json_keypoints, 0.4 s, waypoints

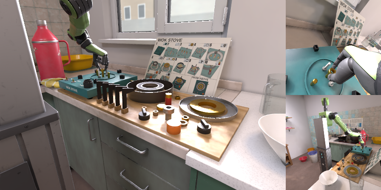R 345 -546 912, 2 -4 -100, -72 -69 1, 8, tips 15 32 125, 15 64 125, 6 45 62, -10 43 55. Base. Camera -479 -45 1097, 66 -66 -35, -71 -70 -2
{"arm": {"points": [341.7, -541.0, 1031.4, 354.6, -536.4, 911.4, 334.7, -555.6, 911.7], "thumb": [15.4, 31.9, 124.6], "index": [15.1, 63.8, 125.4], "middle": [6.4, 45.1, 62.4], "ring": [-9.8, 43.3, 55.3]}, "base": [0.0, 0.0, 0.000]}

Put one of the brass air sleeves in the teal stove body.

{"arm": {"points": [339.5, -544.3, 1006.3, 352.1, -539.6, 886.7, 337.6, -553.4, 886.2], "thumb": [16.3, 45.1, 120.4], "index": [17.5, 51.0, 121.6], "middle": [6.3, 45.2, 63.3], "ring": [-9.8, 42.4, 56.2]}}
